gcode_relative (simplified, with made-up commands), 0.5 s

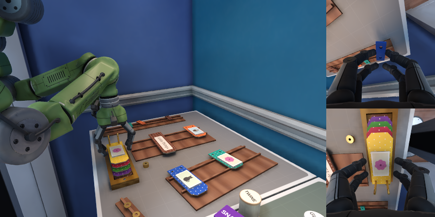R 275 -13 61, 0 0 -100, -99 12 0, 64, tips 18 -40 146, 18 40 147, -18 40 146, -18 -40 147. L 302 212 87, 19 29 -94, -84 54 0, 18, tips 18 16 147, 18 -17 146, -18 -12 145, -18 12 145. Base. Camera 154 -626 386, 43 85 -31, 88 -46 -5

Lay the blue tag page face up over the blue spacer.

T1 G91 G1 X46.2 Y-70.1 Z12.8 A0.0 B0.0 C3.5 S64.2
T2 G91 G1 X-2.4 Y-74.7 Z14.9 A-0.3 B0.1 C-27.3 S3.1
T2 M100 (thumb) 0.0 1.2 0.1
T2 M100 (index) 0.0 -1.5 0.0
T2 M100 (middle) 0.0 -1.2 0.8
T2 M100 (ring) 0.0 1.2 0.8
